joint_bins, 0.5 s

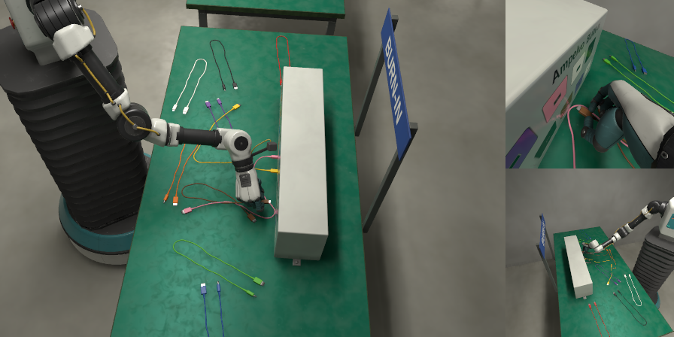R joints 12 33 56 -11 -68 125, 379 -649 37, 32 -19 -93, -51 -86 0, 2, tips 18 35 107, 19 58 108, 6 46 63, -10 43 56, -22 42 51. Torso joints 439. Base. Camera -49 -1307 1344, 29 50 -82, 88 -47 3

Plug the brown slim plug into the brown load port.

144 126 107 122 138 111 1 128 128 128 128 128 128 128 128 128 128 128 128 128 128 128 128 128 128 128
